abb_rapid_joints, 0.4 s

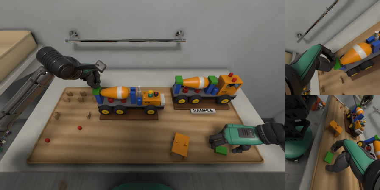R joints 55 99 -86 121 120 -37 -79, 294 -316 783, -1 -1 -100, 29 96 -1, 61, tips 15 9 124, 24 84 126, 6 85 125, -10 40 66, -22 39 59. L joints 33 43 -27 121 31 -87 38, 505 197 909, 1 0 -100, -100 2 -1, 0, tips 16 -44 122, 23 -55 124, 6 -55 124, -10 -42 57, -22 -41 52. Torso joints 245. Base. Head 0 43. Camera 133 -1 1293, 64 0 -77, 0 -100 0
T_ROB_R: MoveAbsJ [54.9,98.8,-86.5,120.8,119.9,-36.6,-79.2], vmax, fine, tool0;
T_ROB_R: g_MoveTo 60.9;
T_ROB_R: Set_thumb [14.9,8.7,124.3];
T_ROB_R: Set_index [23.8,84.4,125.6];
T_ROB_R: Set_middle [6.4,84.7,125.2];
T_ROB_R: Set_ring [-9.8,40.1,65.9];
T_ROB_R: Set_little [-21.6,39.1,59.1];
T_ROB_L: MoveAbsJ [32.9,42.7,-26.7,120.7,30.8,-86.7,38.3], vmax, fine, tool0;
T_ROB_L: g_MoveTo 0.0;
T_ROB_L: Set_thumb [15.7,-43.8,121.6];
T_ROB_L: Set_index [22.6,-54.9,123.7];
T_ROB_L: Set_middle [6.1,-55.3,123.6];
T_ROB_L: Set_ring [-10.2,-42.0,57.5];
T_ROB_L: Set_little [-21.9,-41.4,52.3];
Set_torso [245.3];
Set_base [0.0,0.0,0.0];
Set_head [0.0,43.0];

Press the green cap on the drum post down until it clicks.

T_ROB_R: MoveAbsJ [53.8,96.4,-87.6,118.7,119.7,-34.7,-80.4], vmax, fine, tool0;
T_ROB_R: g_MoveTo 34.3;
T_ROB_R: Set_thumb [15.4,19.6,124.3];
T_ROB_R: Set_index [23.8,73.3,125.7];
T_ROB_R: Set_middle [6.4,73.1,125.2];
T_ROB_R: Set_ring [-9.8,40.1,65.7];
T_ROB_R: Set_little [-21.3,39.1,58.7];
T_ROB_L: MoveAbsJ [31.2,48.7,-20.1,122.5,44.0,-83.9,26.6], vmax, fine, tool0;
T_ROB_L: g_MoveTo 21.2;
T_ROB_L: Set_thumb [14.7,-24.5,124.9];
T_ROB_L: Set_index [24.4,-69.7,126.4];
T_ROB_L: Set_middle [6.2,-70.1,126.2];
T_ROB_L: Set_ring [-9.9,-40.4,62.0];
T_ROB_L: Set_little [-21.4,-40.5,56.0];
Set_base [0.0,0.1,0.0];
Set_head [0.1,43.0];
